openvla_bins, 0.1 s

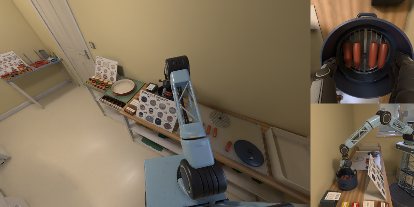R 128 -124 1202, 0 68 73, 53 -62 58, 152, tips 0 -83 179, 30 96 175, 0 96 175, -30 95 176. Base. Camera 932, 0 -67 -74

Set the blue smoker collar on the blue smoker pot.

128 128 128 128 128 128 255 128 127 127 128 128 128 128 128 128 128 129 127 128 128 128
